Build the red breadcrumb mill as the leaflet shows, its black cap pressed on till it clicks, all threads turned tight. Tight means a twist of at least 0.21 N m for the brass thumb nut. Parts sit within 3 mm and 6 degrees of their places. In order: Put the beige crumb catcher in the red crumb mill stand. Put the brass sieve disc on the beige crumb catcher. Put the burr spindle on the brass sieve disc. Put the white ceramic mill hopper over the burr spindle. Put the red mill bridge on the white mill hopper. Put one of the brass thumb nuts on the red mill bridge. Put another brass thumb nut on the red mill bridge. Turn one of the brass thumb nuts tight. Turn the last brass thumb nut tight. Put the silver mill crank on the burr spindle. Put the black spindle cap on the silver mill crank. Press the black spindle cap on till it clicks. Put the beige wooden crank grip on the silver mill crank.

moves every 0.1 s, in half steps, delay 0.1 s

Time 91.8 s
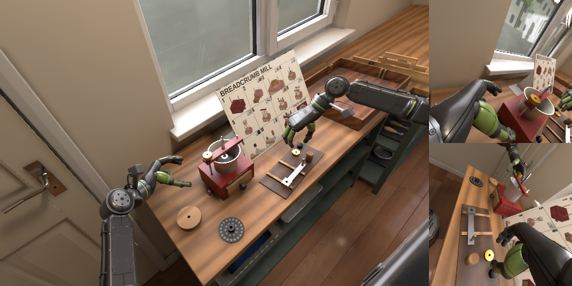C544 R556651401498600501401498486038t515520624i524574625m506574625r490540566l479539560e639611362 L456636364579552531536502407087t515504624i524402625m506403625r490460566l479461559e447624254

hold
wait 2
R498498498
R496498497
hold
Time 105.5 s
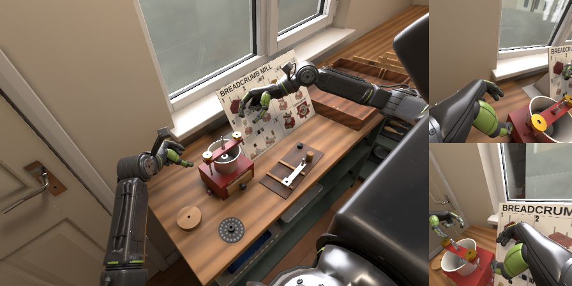C544 R513622408449570449425494566039t515520624i524573625m507574625r490540566l479539560e624617394 L460630374553579530551499414053t515488625i524420626m506420625r490460566l479461559e446614265

R484492483522444491500 L560460493468488549500t500498500i500503500m500503500
R485492481522444491500 L560462493470488548500t500501500m500501500
R487492482522444491500 L556468493473490542500t500496499i499504499m500503499r500500499
R487492482521444493500 L544474493478494533500t500499500i499500500m500501500r500501500
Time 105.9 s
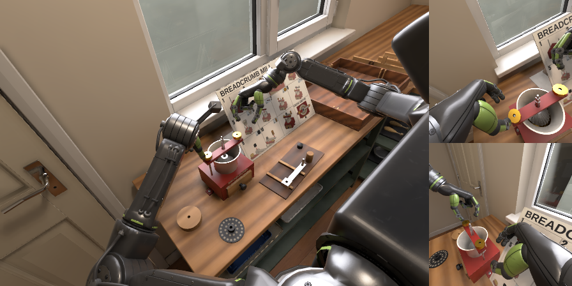C544 R510621404478581445404492528039t515520624i524573625m507574625r490540566l479539560e609614398 L471622373518598512559500419041t515482625i524426626m506425625r490460566l479461559e445604282

R485492479521444495500 L527482494484496522500t500498500i500499500r500501500
R485492477520444499500 L513490494490498511500r500500501
R485492477520444503500
R487492478519444507500
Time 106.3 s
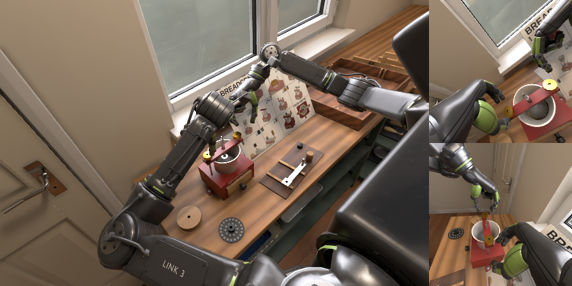C544 R508620401502589455401495485039t515520624i524573625m507574625r490540566l479539560e594608400 L477619371500600501562501422039t515480624i524426625m506426625r490460566l479461559e449598294

R489492478518444511500
R489494480518446513500
R491494480516444515500
R491494478516444517500
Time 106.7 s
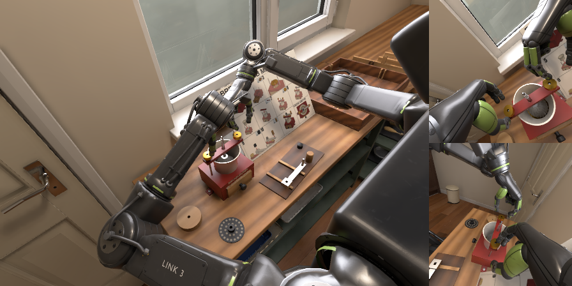C544 R506620397511595471417493445039t515520624i524573625m507574625r490540566l479539560e582603399 L477619371500600500562500421039t515480625i524426625m506426625r490460567l479461559e449598294

R491492478516444517500
R493494479516444517500e464472494
R493494481514446516500e472464497
R493494481514448514500e476460498
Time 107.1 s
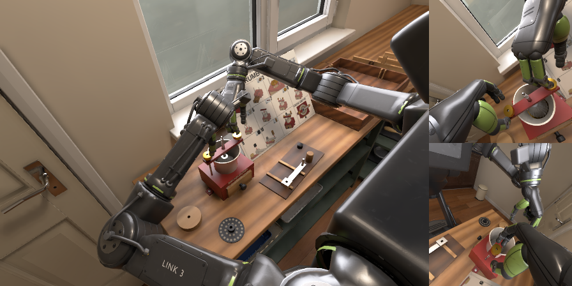C544 R504619394508599487449493414039t515520624i524573625m507574625r490540566l479539560e574599398 L477619371500600500562500421039t515480625i524426625m506426625r490460567l479461559e449598294

R495494481514450514500e482460499
R498496488510462512500e488468500
R499496492505476507500e488480498
R501498494502488502500
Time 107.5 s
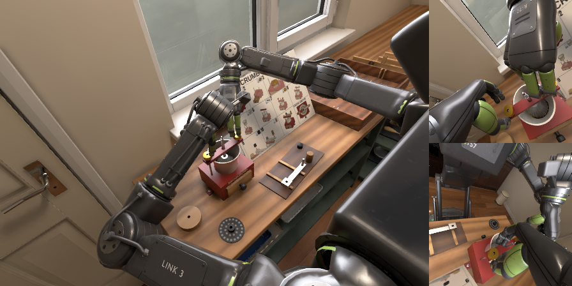C544 R502618391501600499482499402039t515520624i524573625m507574625r490540566l479539560e570591398 L477619371500600500562500421039t515480625i524426625m506426625r490460567l479461559e449598294

R501498496
hold
hold
R502506498 L502506498
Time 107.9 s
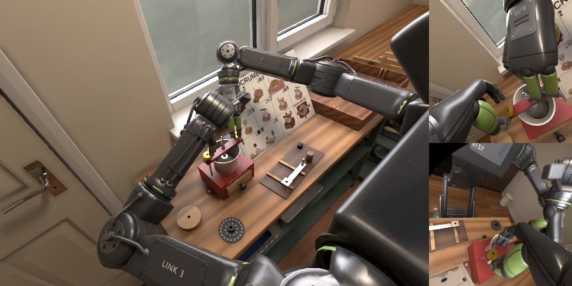C544 R501618390500600500488500401039t515520624i524573625m507574625r490540566l479539560e569590397 L477619371500600500562500421039t515480625i524426625m506426625r490460567l479461559e449598294

R502514498 L502516498
R502522498 L502524498
R502526498t500505500i500495500m500495500 L500526498502500500500t500494500i500506500m500506500
R502522498500500502500t500511500i500489500m500489500 L500522500t500488500i500512500m500512500
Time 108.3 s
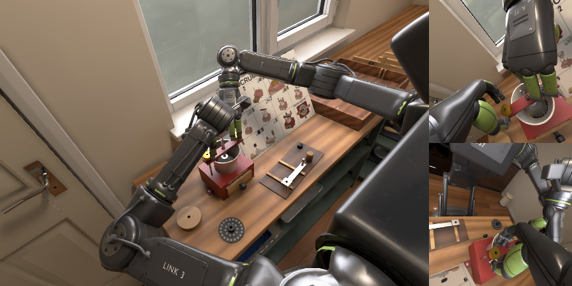C544 R501622390500600500488500401038t515520624i524573625m507573625r490540566l479539560e570592397 L477623371500600501562500421038t515480625i524426625m506426625r490460567l479461559e449600294

R502516498t500511500i500489500m500488500 L502516500t500488500i500512500m500512500
Rt500504500i499499500m500499500 L502508498t500497499i500501499m500501499r500500499
Rt500502499i499502499m500502499l500500499 Lt501493497i499499498m500499498r500500497l500500498
R500500498t501508497i499500499m499499498r500500497l500500498 Lt502487496i499502498m500502498l501500497
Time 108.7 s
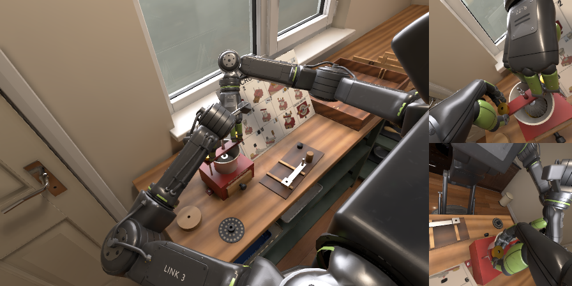C544 R502625390499600500488500401024t515526625i524565625m507565625r490540566l479539560e570594397 L477626371500600501562501421023t514473625i524435625m506435625r490460566l479461559e449602292

R500500498500506500500t501512497i499496499m499496498l501500497 L500498500500506500500t502488497i499504499r500500497
R500500498500536500500t501511497r500500497 L500498500500536500500t502488497i499505499m500504499r500500497l501499497
R501498496500570500500t501512497i500495499m500495499r500500497l501501497 L500498500500568500500t502487497i500505499m500504499r500500497e477492452
R501498496500586500500r500500497 L500498500500574500500r500500497l500500498
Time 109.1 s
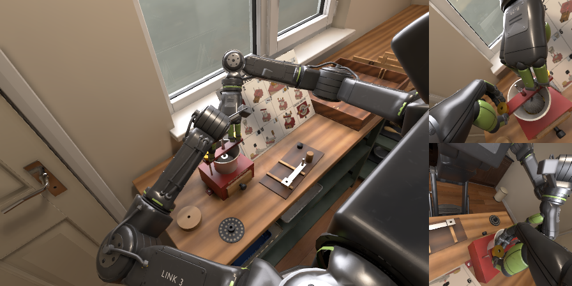C544 R501625391499600500469500405022t515528623i523565625m506565624r490540562l479539557e573596398 L477626371500600501546501411021t515472624i523435624m506436624r490460562l479460555e448602290

R500500498500588500500r500500497l500500498 L502498500500570500500r500500497l500500498
R500500498500584500500t501512497m500495499r500500497l500500498 L502498500502562500500t500487497i499505499l500500498
R500498498500578502500l500500498e557500511 L502498500502558498500r500499497l500499498
R500498498500568502500i499496499r500501498l500501498 L502498498500554498500
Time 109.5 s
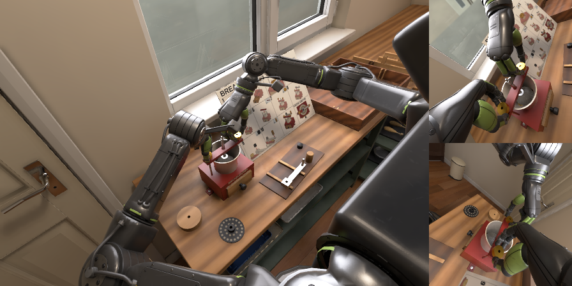C544 R501625391499600500418500443021t515528624i524564624m506564624r490540559l479540554e589600402 L477626371499600501497501400021t515472624i524435625m506436624r490460559l479460553e444601282

R500500498500562500500 L502498500500550500500
R500500498498556500500 L502498500500550500500m500504498r500499499l500499499
R500498498498552500500t502513497r499501499l500501499 L502498498500552500500
R500498498500552500500 L502498498500554500500
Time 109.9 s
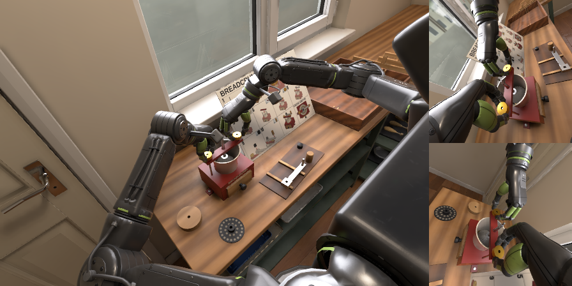C544 R501625390499600500401499484021t514528624i523563624m506564625r490541557l479540552e597599403 L477626371500600501460501408021t515471624i523435625m506436624r490459557l478459551e444601281

R500498498500552500500 L502498498500558500500r499499499
R502498498500552500500t503513497r500502499l500501499 L502498498502566500500
R502498498500554500500 L502498498502574502500
R500498498500560498500 L502498498500582502500
